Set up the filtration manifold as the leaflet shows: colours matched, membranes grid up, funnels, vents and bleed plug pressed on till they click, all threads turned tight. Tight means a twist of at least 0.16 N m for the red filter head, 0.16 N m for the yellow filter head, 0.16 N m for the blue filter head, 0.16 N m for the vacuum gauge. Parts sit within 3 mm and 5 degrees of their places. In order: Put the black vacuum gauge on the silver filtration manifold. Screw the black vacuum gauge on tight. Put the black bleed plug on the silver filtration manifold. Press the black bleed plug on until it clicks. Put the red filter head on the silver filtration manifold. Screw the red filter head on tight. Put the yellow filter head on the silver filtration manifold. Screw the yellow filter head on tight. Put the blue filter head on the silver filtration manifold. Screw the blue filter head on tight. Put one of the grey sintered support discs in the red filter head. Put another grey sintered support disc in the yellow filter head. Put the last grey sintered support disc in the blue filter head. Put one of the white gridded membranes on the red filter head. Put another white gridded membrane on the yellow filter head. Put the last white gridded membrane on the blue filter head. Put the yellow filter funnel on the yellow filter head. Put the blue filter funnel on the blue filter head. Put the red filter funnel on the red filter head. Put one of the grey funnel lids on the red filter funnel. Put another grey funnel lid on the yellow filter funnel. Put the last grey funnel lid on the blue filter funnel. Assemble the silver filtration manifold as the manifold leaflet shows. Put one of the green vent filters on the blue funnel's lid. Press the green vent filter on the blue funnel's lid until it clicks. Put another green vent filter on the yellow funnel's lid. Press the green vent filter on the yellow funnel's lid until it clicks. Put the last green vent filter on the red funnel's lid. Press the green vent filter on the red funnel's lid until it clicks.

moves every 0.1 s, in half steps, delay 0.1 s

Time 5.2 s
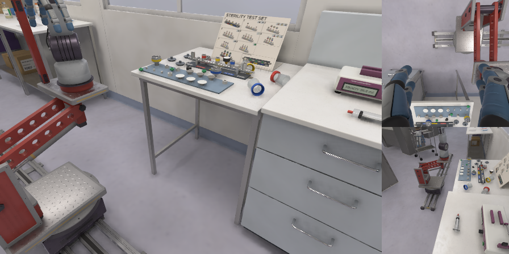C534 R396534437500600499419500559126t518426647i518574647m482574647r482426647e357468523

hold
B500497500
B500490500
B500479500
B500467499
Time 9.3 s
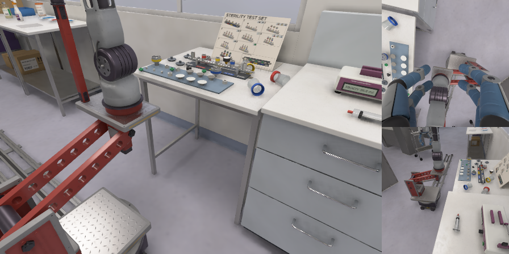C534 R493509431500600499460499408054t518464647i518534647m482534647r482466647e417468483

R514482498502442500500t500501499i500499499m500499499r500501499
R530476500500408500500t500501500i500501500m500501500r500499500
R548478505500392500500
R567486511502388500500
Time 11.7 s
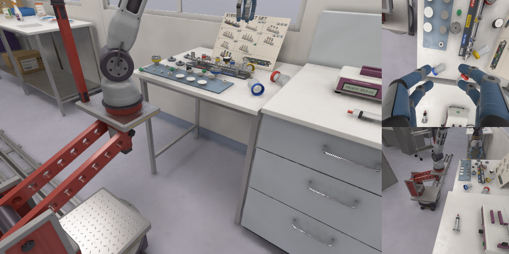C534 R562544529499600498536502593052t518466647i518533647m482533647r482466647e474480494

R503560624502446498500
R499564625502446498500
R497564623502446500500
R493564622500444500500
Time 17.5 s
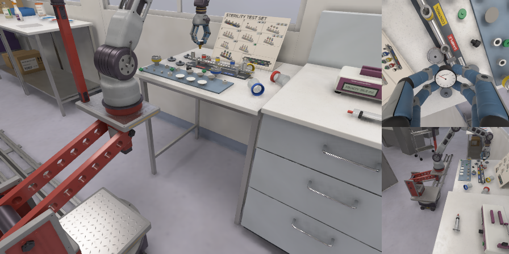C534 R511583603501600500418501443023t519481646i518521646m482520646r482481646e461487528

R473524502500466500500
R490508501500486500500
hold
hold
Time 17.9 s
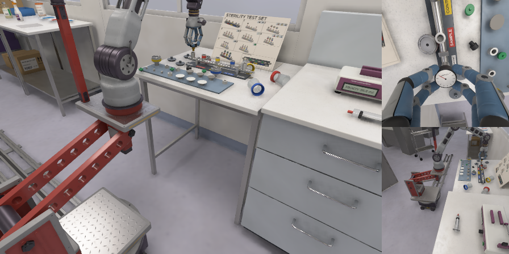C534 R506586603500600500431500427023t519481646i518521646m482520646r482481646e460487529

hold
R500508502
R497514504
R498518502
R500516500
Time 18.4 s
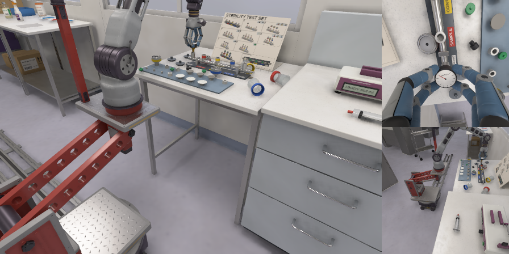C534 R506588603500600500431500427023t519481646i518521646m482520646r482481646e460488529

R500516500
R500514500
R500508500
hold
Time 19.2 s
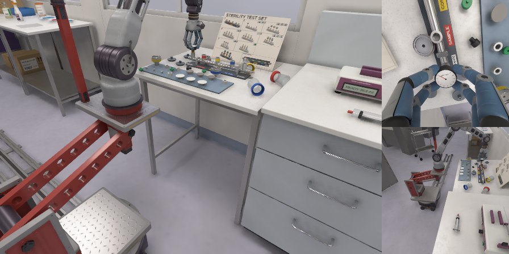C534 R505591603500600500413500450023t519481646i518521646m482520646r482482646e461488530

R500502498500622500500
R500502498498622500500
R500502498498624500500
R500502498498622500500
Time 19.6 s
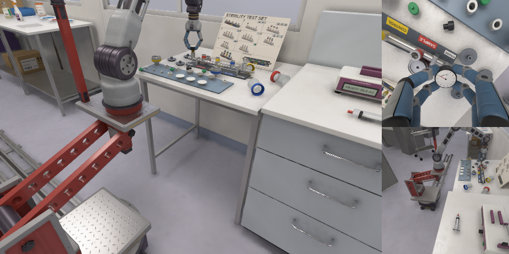C534 R506591603500600500405500532023t519481646i518521646m482520646r482481646e461488530

R500502498498622500500
R498502498498622500500
R498502498498622500500
R498500500498622500500
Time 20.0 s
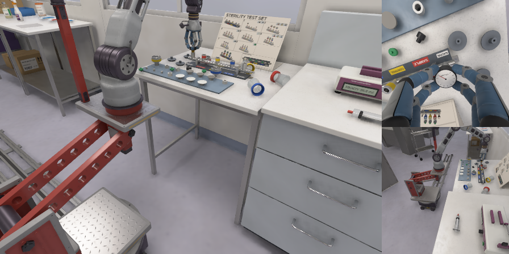C534 R505591603500600500460500592023t519481646i518521646m482520646r482481646e461488530

R498500500498622500500
R498500500498622500500
R498500500498622500500
R498500500498622500500
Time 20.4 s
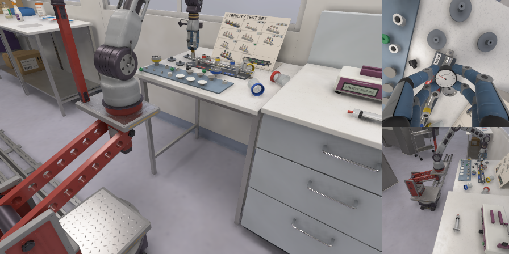C534 R505591603500600499551501586023t519481646i518521646m482520646r482481646e461488530

R498500500498620500500
R498500502498620500500
R498500502498622500500
R498498502500622500500
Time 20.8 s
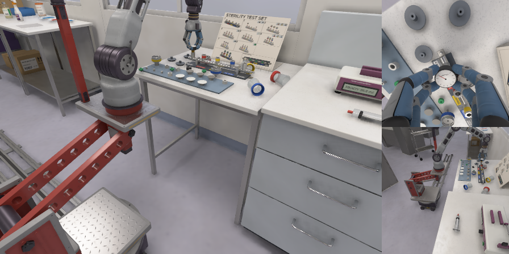C534 R505591603499600499596501530023t519481646i518521646m482520646r482481646e461489530

R500498502500622500500
R500500502498622500500
R500500502498622500500
R500500502498620500500
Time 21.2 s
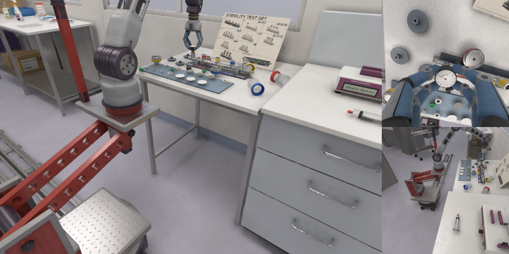C534 R505591603499600500586500448023t519481646i518521646m482520646r482481646e461489530

R502498502500620500500
R502500502500622500500
R502500502498622498500
R502498502498622500500
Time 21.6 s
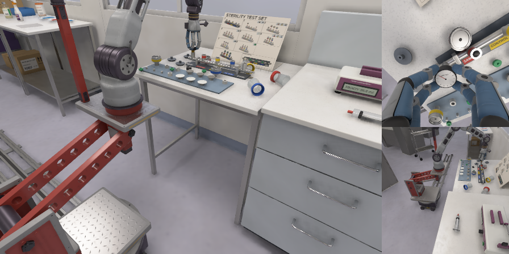C534 R505591603500600500519500402023t519481646i518521646m482520646r482481646e461488530

R502500502500614500500
R502498500500574500500
R502498500500532500500
R502500500500506500500
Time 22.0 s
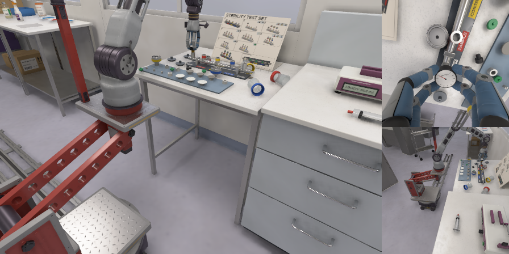C534 R505591603500600500466500406023t519481646i518521646m482520646r482481646e461488530

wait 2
Rt500506498i501490497m501490497r501509497
Rt500501500i500499500m500499500r500501500
Rt500499500i500501500m500501500r500499500
hold
Rt500499500i500500499m500500499r500499500
Rt500499500i500501500m500501500
Rt500494500i500504500m500505500r500495500
R500500500t500492500i500506500m500506500r500492500
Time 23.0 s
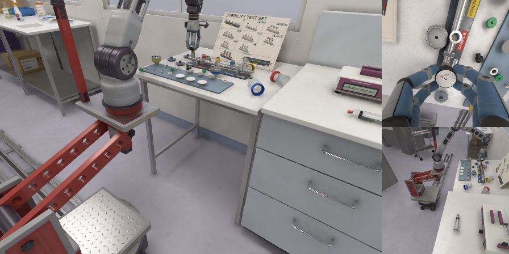C534 R506591603500600501466501406030t519478646i518524646m482524646r482478646e461488530

Rt500494500i500507500m500506500r500492500
Ri500503500m500503500r500496500
R500500500500474500500i500500501m500500501r500499500
R498500498500426500500m500499500r500501500
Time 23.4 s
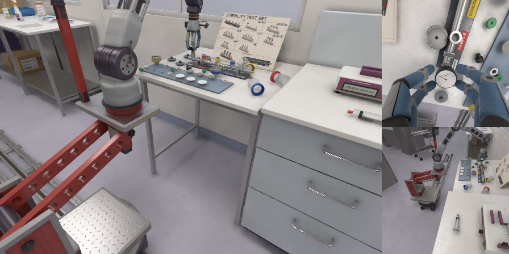C534 R506591603500600501466501406041t519472646i518529646m482529646r482472646e461488530

R499500496502388500500
R498500498502372500500i500499500m500499500
R500500498502370500500
R500500500500370500500
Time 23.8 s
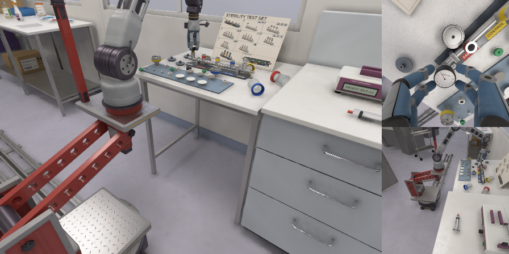C534 R505591603500600501540501408040t519472646i518528647m482528646r482472646e461488530

R500500498500372500500
R502500500500372500500
R502500500502370502500
R502500502502370502500
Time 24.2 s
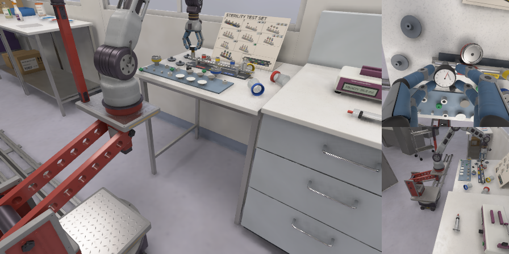C534 R506591603500600500596500474040t519472646i518528647m482527647r482473646e461488530

R500500500502372500500
R500500500500372500500
R500500500500370500500
R500500502500370502500
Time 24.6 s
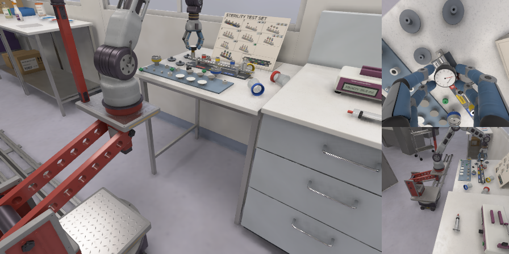C534 R506591603500600499581500559040t519472646i518528647m482527647r482473646e461489530

R500500500502372502500
R500500500502372500500
R500500500502370500500
R500500502500370500500
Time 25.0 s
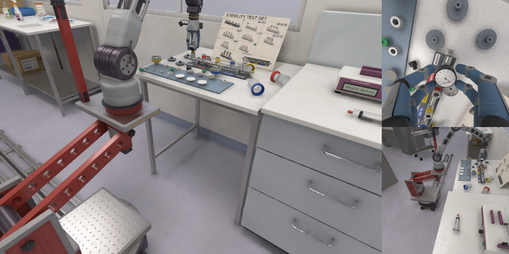C534 R506591603500600500494500600040t519472646i518528647m482527647r482473646e461488530

R500500502500372500500
R498500500502372500500
R500500500502398500500
R502500500500444500500
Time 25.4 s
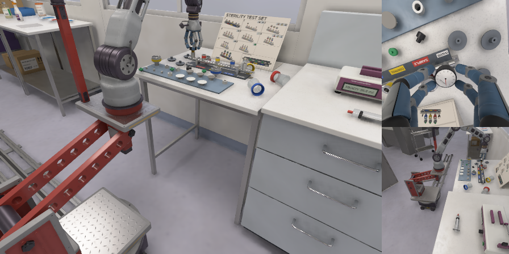C534 R505591603501600500426500567040t519472646i518528647m482527647r482473646e461488530

R500500500
hold
hold
Rt500501500i500498500m500498500r500501500
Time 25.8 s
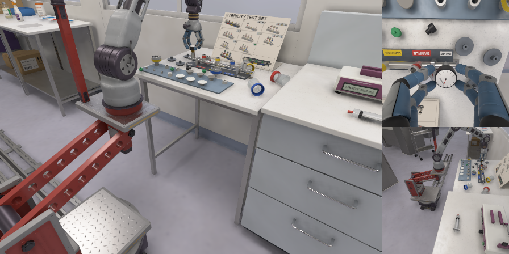C534 R506591603501600500417501556040t519472646i518528647m482527647r482473646e461488530

Rt500504500i500495500m500495500r500504500
Ri500495500
Rt500504500i500495500m500495500r500504500
Rt500504500i500495500m500495500r500504500
Rt500504500i500494500m500499500r500504500
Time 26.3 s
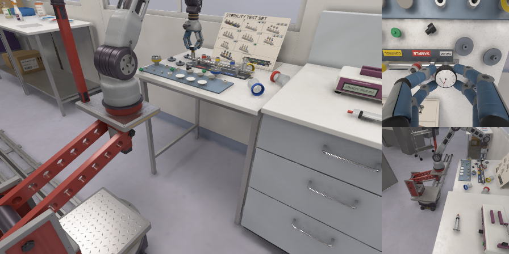C534 R505591603501600500417501556031t519477646i518523647m482523647r482477646e461488530

Rt500504500i500500499r500504500
Rt500499500i500500499r500504500
Rt500504498i500491497m500491497r500506498
Rt500509496i500482494m500482494r500513495
R500500500500508500500m500483495r500513495
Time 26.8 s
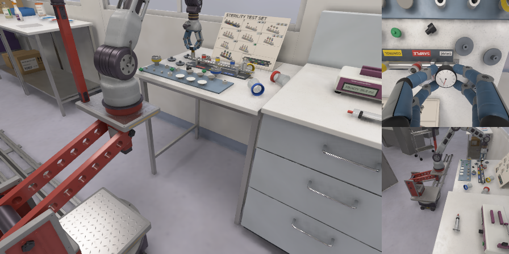C534 R505591603501600500417501556026t519479646i518521646m482521646r482480646e461488530

R500498500500548500500i500484495m500485495
R500498498500594500500t499509497r500514495
R500498498498622500500t499510497i500483494m500484494r500516494
R498498498498630500500t499512496i500481493m500482493r500518493
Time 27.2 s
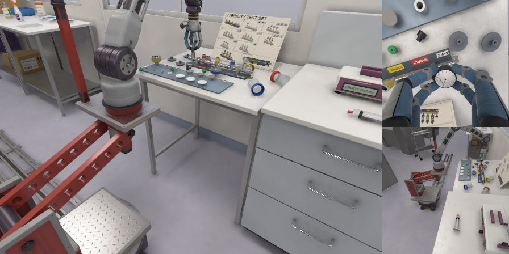C534 R505591603501600500457500590024t519480645i518520646m482520646r482481646e461488530

R498498500498630500500i500480492m500480493r500518493
R498498500500630500500
R498498500500630500500
R498498500498630500500
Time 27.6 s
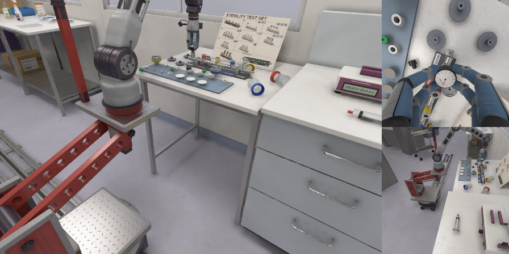C534 R505591603500600500544500590023t519480646i518520646m482520646r482481646e461488530

R498498500498628500500
R496498501498628500500
R496498501498630500500
R498498502498630500500
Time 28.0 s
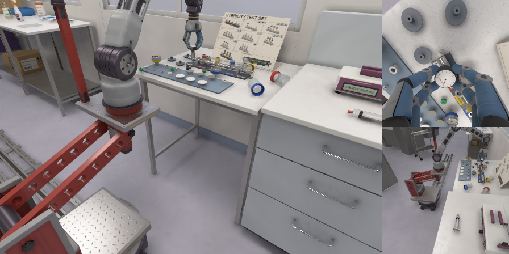C534 R505591603500600499598501522023t519481646i518520646m482520646r482481646e461489530

R498498502500630500500
R497498504500628500500
R497498504498628500500
R499498504498630500500
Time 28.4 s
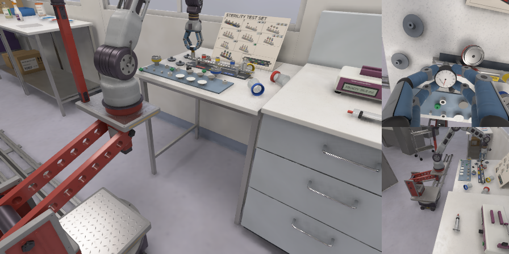C534 R505591603499600500571500430023t519481645i518520646m482520646r482481646e461489530

R499498504498630498500
R499498504500630498500
R499498504500628500500
R499498504500620500500
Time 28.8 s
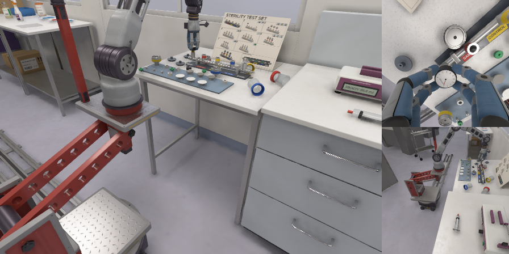C534 R505591603500600500490500401023t519481645i518520646m482520646r482481646e461488530

R499498504500580500500
hold
R499498504500506500500
hold
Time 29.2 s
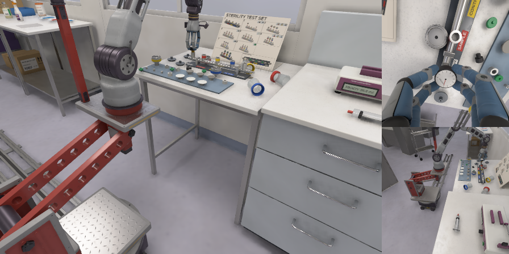C534 R505591603500600500465500406023t519481645i518520646m482520646r482481646e461488530

hold
Rt500506498i500489497m500490497r500509497
Rt500499500i500499500m500499500r500501500
Ri500501500m500501500r500499500
hold
R500500502t500499500m500500499r500499500
Rt500499500i500500499r500499500
Rt500494500i500504499m500504499r500494500
Rt499493500i500505499m500505499r500493500
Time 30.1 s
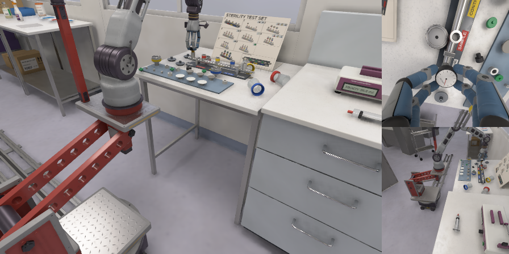C534 R505591604500600500466500406029t519479646i518524647m482523647r482479646e461489530

Rt499495501i500505500m500506500
Ri500503500m500503500
R500500498500474500500i500500501m500500501
R501500496500426500500
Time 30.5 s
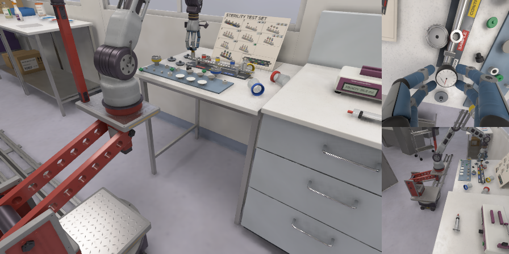C534 R505591604500600500467500406040t518473647i518528646m482529646r482473646e461489530

R501500494502388500500
R501500496502372500500
R500500498502372500500
R500500500500370500500
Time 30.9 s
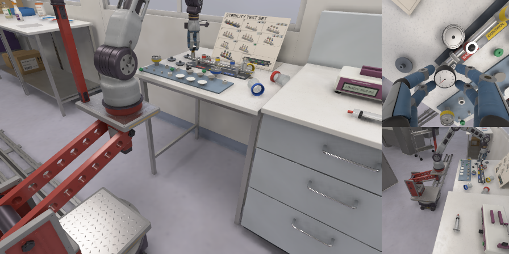C534 R505591603500600501540501408039t518473647i518527647m482528647r482473646e461488530

R500500500500370502500
R500500500500370502500
R500500500502372500500
R500500500502372500500
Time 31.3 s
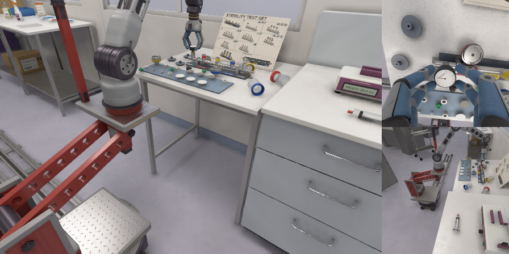C534 R505591603499600499597500474039t518473647i518527647m482527647r482473646e461489530

R500500500502372500500
R500500502500370502500
R500500500500370500500
R500500502502370500500
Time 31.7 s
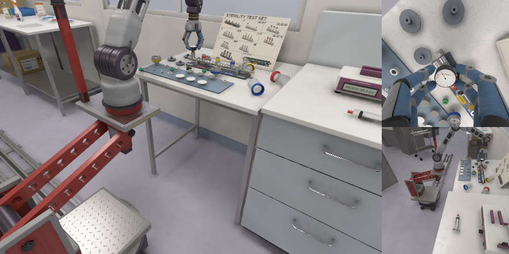C534 R505591603500600499581501559039t518473647i518527647m482527647r482473646e461489530

R500500500502372502500
R500500500500372502500
R500500500500372500500
R498500500502370500500
